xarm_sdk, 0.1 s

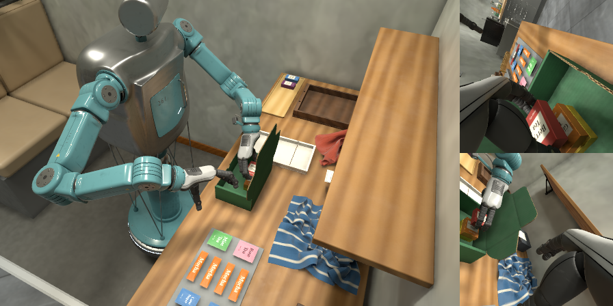R 506 -336 235, 39 12 -91, 54 77 33, 96, tips 15 -12 123, 21 106 124, 4 106 125. L 521 -80 91, 38 0 -93, 0 100 0, 64, tips 15 -6 124, 21 -85 125, 4 -86 125. Base. Camera 775 -828 965, -29 64 -71, 91 42 0
right.set_servo_cartesian([506.3, -336.4, 235.1, 160.0, 13.9, 140.0])
right.set_gripper_position(850)
right.move_thumb(15.0, -12.0, 123.1)
right.move_index(21.2, 105.6, 124.2)
right.move_middle(4.0, 106.3, 125.3)
left.set_servo_cartesian([521.5, -79.9, 91.4, -179.8, 22.3, -179.9])
left.set_gripper_position(571)
left.move_thumb(15.2, -6.1, 124.4)
left.move_index(21.3, -85.2, 125.3)
left.move_middle(4.1, -86.0, 125.1)
base.move(0.0, 0.0, 0.0)

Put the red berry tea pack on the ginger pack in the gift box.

left.set_servo_cartesian([525.4, -83.6, 71.4, -179.8, 22.3, -179.9])
left.set_gripper_position(441)
left.move_thumb(15.9, -17.8, 124.3)
left.move_index(21.1, -78.1, 125.2)
left.move_middle(4.1, -82.0, 124.8)
base.move(0.0, -0.1, 0.0)
